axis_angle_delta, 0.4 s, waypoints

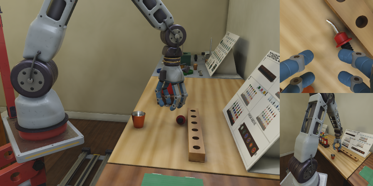R 723 -204 77, 0 0 -100, 7 -100 0, 34, tips 18 -25 146, 18 25 146, -18 25 146, -18 -26 146. Base. Camera 148 -830 400, 54 78 -31, 82 -57 -1

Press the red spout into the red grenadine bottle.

position: 1.2 0.3 0.4; rotation: -0.01 0.02 1.00 35.5; gripper: 3.6; thumb: 0.0 -0.1 0.1; index: 0.0 0.2 0.1; middle: 0.0 0.1 0.1; ring: 0.0 -0.1 0.1
base: 0.0 0.0 0.0
